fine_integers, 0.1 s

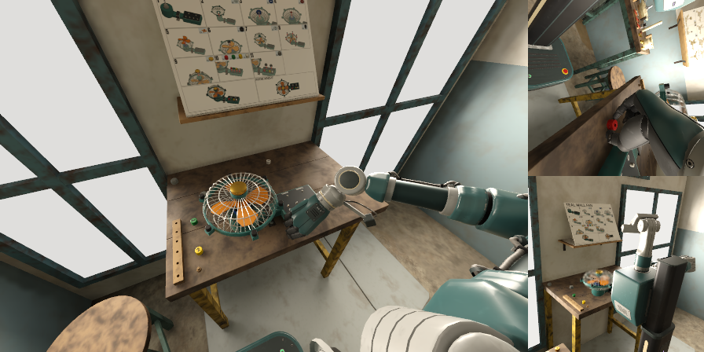R 320 -218 16, 42 21 -88, -42 91 1, 13, tips 15 28 124, 15 68 125, 6 44 74, -10 40 66, -21 39 60. Base. Head -21 43. Camera 68 -34 498, 71 -26 -66, -36 -93 -2
32026,-21816,1603,-5763,26003,1569,1267,1519,2798,12430,1517,6762,12503,580,4369,7437,-991,4001,6623,-2138,3903,5973,0,0,0,-3638,7587

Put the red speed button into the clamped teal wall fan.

32105,-21785,1593,-5721,26000,1595,730,1519,3198,12430,1517,6362,12503,568,4383,7462,-998,4032,6659,-2092,3908,6041,0,3,0,-3638,7587
